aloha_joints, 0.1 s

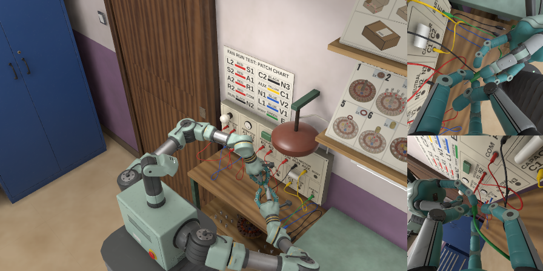R joints 69 53 -105 113 -80 -40 -13, 534 -90 194, 60 78 15, 9 12 -99, 27, tips 0 -21 146, 18 11 147, -19 11 146. L joints 97 13 -90 90 -116 84 -78, 547 -68 208, 21 -32 -92, -68 -73 10, 19, tips 0 -28 101, 12 -5 146, -11 -5 145. Torso joints 350. Base. Camera -454 -900 1551, 49 60 -63, 74 -67 -7
[1.690, 0.235, -1.567, 1.575, -2.020, 1.458, -1.359, 0.14, 0.000, -0.028, 0.101, 0.012, -0.005, 0.146, -0.011, -0.005, 0.145, 1.208, 0.933, -1.828, 1.972, -1.399, -0.701, -0.225, 0.19, 0.000, -0.021, 0.146, 0.018, 0.011, 0.147, -0.019, 0.011, 0.146, 0.350, 0.000, 0.000, 0.000]

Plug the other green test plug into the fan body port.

[1.689, 0.236, -1.567, 1.576, -2.020, 1.458, -1.358, 0.03, 0.000, -0.028, 0.102, 0.004, -0.004, 0.143, -0.004, -0.005, 0.143, 1.203, 0.913, -1.819, 1.952, -1.399, -0.709, -0.218, 0.13, 0.000, -0.016, 0.146, 0.013, 0.008, 0.146, -0.015, 0.009, 0.146, 0.350, 0.000, 0.000, 0.000]
